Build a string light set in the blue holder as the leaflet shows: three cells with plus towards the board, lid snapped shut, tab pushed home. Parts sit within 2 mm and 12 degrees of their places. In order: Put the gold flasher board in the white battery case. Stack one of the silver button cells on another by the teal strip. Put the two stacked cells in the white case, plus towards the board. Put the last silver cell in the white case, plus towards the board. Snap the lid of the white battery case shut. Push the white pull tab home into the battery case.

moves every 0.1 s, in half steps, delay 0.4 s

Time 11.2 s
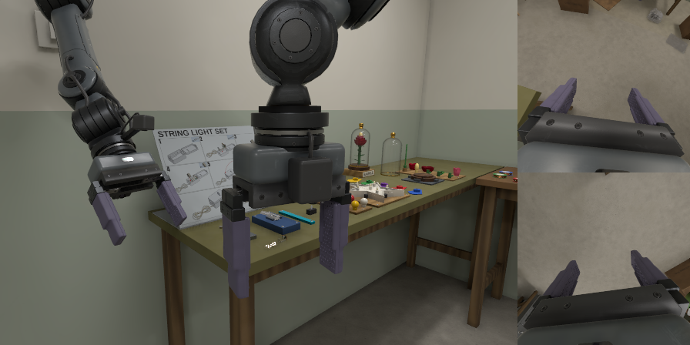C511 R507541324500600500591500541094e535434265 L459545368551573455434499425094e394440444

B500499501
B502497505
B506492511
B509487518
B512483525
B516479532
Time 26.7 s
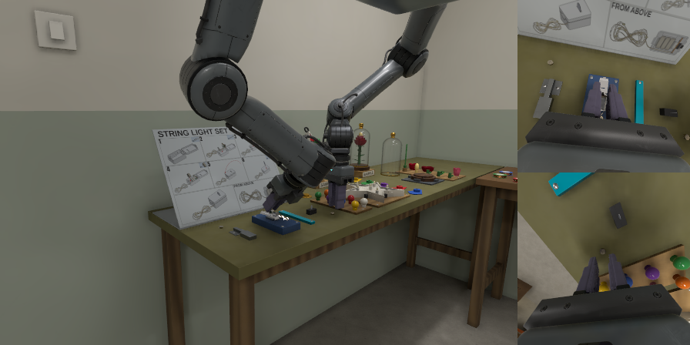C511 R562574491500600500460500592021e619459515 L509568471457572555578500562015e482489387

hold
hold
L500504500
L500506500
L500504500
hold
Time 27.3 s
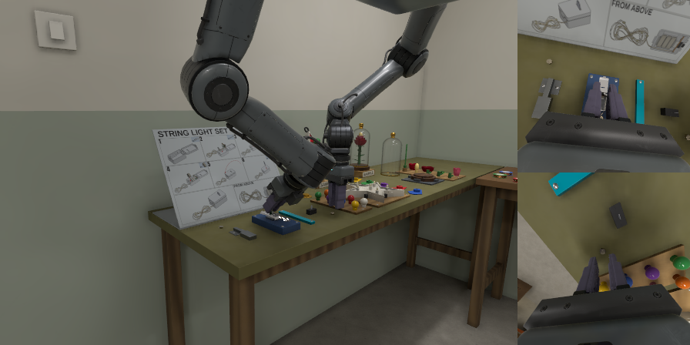C511 R562574491500600500460500592021e619459515 L509568471457572555578500562015e482490387

hold
L500504500500500500508
hold
hold
hold
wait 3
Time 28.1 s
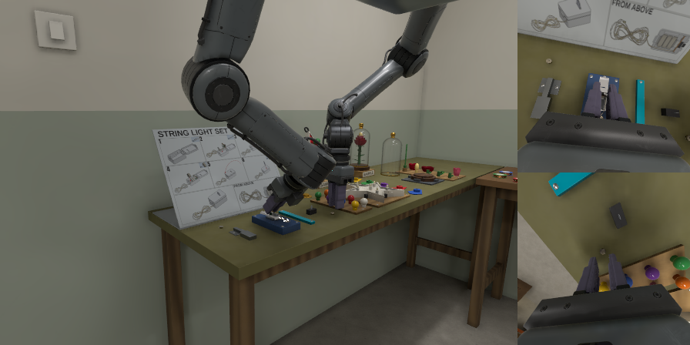C511 R562574491500600500460500592021e619459515 L509569471456571555578500562015e483490387

hold
R500510500
R498518499501500498500
R498520499
R498518499
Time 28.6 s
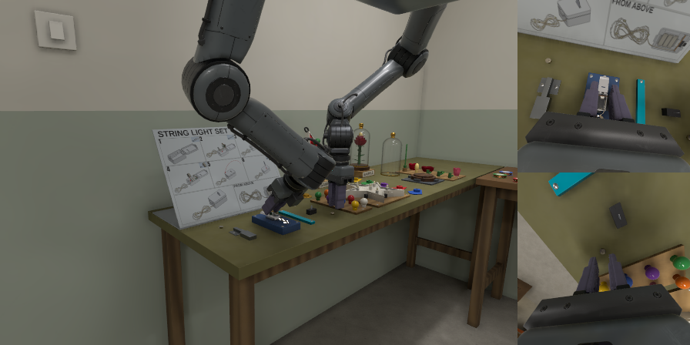C511 R562574491500600500460500592021e619459515 L509570471457571555578500562023e483490387

R500516500
R500512500
R500506500
hold
hold
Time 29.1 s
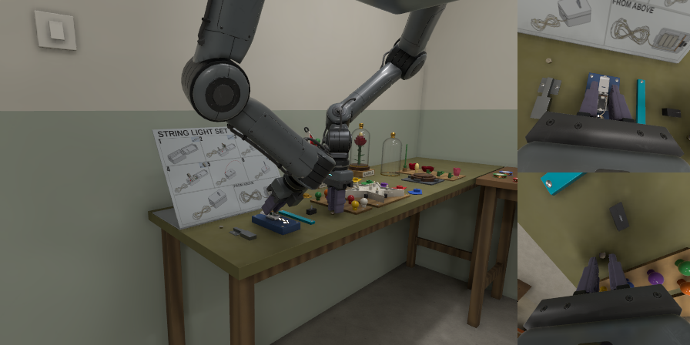C511 R562578491501600500460500592021e617462514 L509569471457571555578500562023e483490387

R499500502500500500497
hold
R498500499500500500496
hold
R500500500
hold
R502500501500500500497
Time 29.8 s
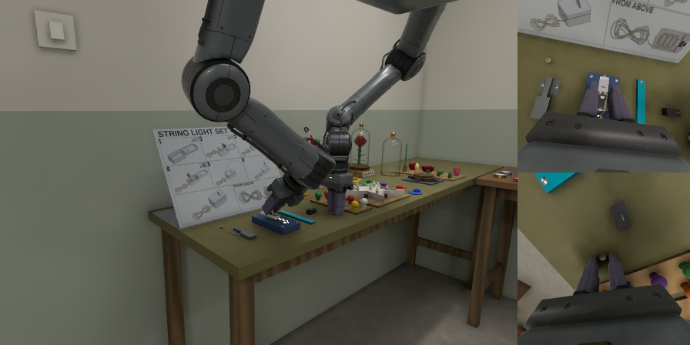C511 R562580491501600500460500592021e617462513 L509569471457571555578500562023e483490387

R500500500
R500500500500500500497
hold
R500500500500500500497
hold
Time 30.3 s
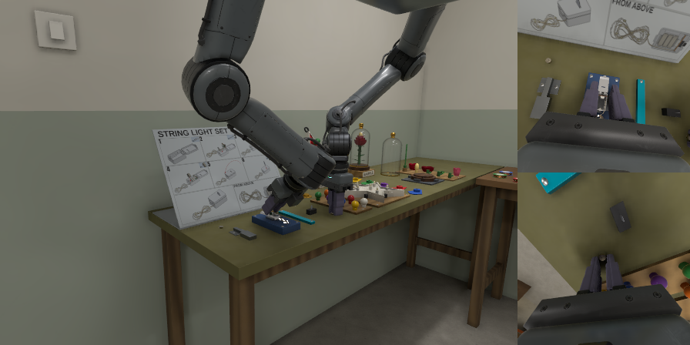C511 R562580491501600500460500592014e617462513 L509569471457571555578500562023e483490387

hold
hold
L500482500
R500498500 L501468498501500498500
R500486500 L496472492498504487500
R498470499 L492482487497506478500
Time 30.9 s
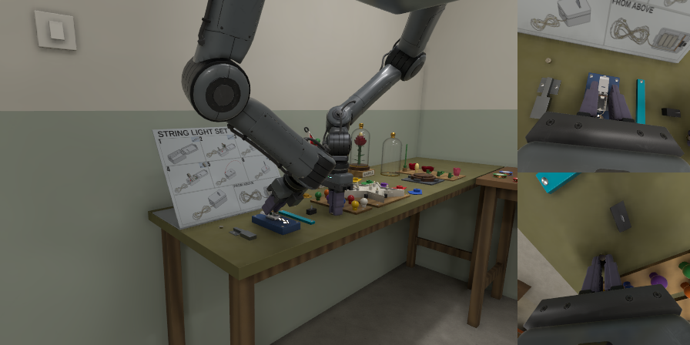C511 R562580491501600500460500592011e617462513 L509569471457571555578500562023e483490387

R494456498500498500500 L486490480497508471500
R489450496 L488494479497510467500
R464464483500492500500 L488494479497510465500
R434484470500486500500 L488492479497510465500
R417498460500482500500 L485492476497510465500
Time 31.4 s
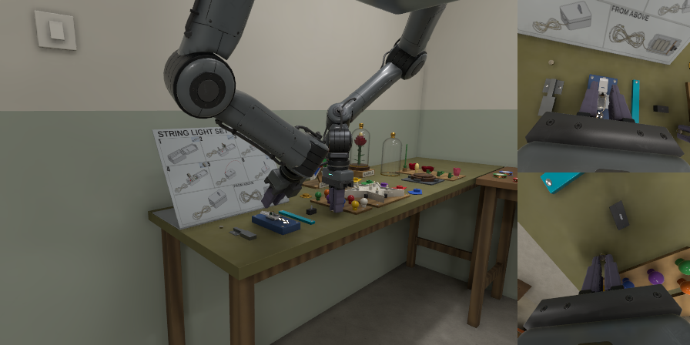C511 R562576491501600500460500592011e618461514 L508564470464576555579494560023e476488381

R412500460500482500500 L488494474497512465500
R414502461500482500500 L492494476496512464500
R416502462500482500500 L492492476496510464500
R427506466500484500500 L490492475496510464500
R440510472500488500500 L490492475496510464500
